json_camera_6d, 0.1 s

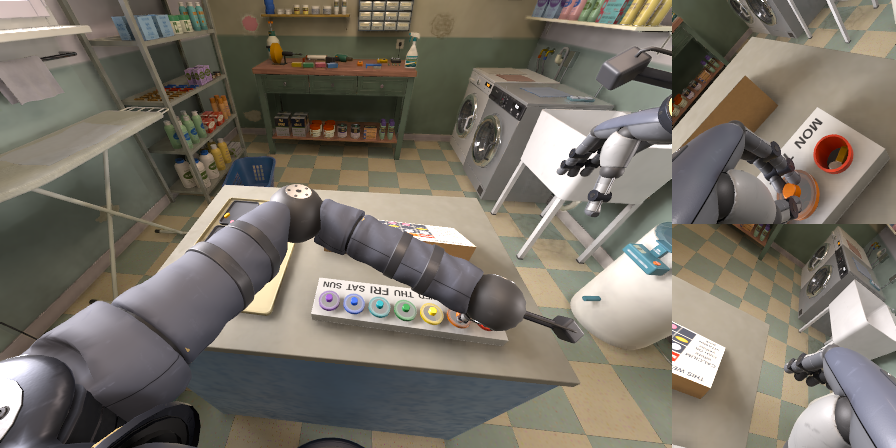R 385 -59 388, 0 74 67, 34 -63 70, 96, tips 15 -12 123, 21 106 124, 4 106 125, -13 107 122, -28 104 102. L 272 191 530, 0 74 67, -43 61 -67, 8, tips 14 -34 125, 24 -57 126, 6 -58 126, -10 -43 56, -22 -41 51. Base. Head 20 42. Camera 557, 0 -74 -67
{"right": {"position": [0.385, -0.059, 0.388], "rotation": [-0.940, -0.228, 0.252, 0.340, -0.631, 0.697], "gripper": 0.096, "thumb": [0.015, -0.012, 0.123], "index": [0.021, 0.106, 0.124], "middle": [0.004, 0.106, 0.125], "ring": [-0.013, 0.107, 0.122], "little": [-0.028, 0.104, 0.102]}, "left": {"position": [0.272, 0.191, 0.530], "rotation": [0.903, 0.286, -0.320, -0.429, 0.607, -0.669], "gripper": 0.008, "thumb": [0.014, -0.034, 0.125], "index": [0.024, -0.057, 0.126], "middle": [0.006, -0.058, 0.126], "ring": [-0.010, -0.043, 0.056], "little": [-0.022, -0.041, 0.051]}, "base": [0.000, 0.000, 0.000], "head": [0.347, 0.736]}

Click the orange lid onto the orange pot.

{"right": {"position": [0.385, -0.059, 0.389], "rotation": [-0.940, -0.229, 0.252, 0.340, -0.631, 0.698], "gripper": 0.096, "thumb": [0.015, -0.012, 0.123], "index": [0.021, 0.106, 0.124], "middle": [0.004, 0.106, 0.125], "ring": [-0.013, 0.107, 0.122], "little": [-0.028, 0.104, 0.102]}, "left": {"position": [0.272, 0.192, 0.531], "rotation": [0.903, 0.287, -0.319, -0.430, 0.607, -0.669], "gripper": 0.000, "thumb": [0.016, -0.046, 0.121], "index": [0.022, -0.049, 0.123], "middle": [0.006, -0.055, 0.125], "ring": [-0.010, -0.044, 0.055], "little": [-0.021, -0.041, 0.052]}, "base": [0.000, 0.000, 0.000], "head": [0.347, 0.736]}
